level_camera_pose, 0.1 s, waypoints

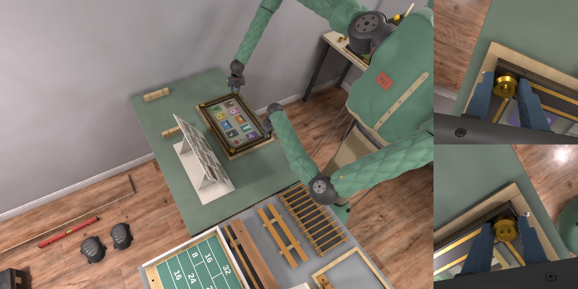R 130 1220 1245, 0 100 -1, 99 0 15, 30. L 312 1220 894, 0 100 0, -78 0 -62, 29. Base. Camera 1267, 0 83 56, 100 -1 0
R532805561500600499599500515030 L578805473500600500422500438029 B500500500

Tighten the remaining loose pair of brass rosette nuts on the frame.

R532805561500600500600500499019 L578805474500600500413500451016
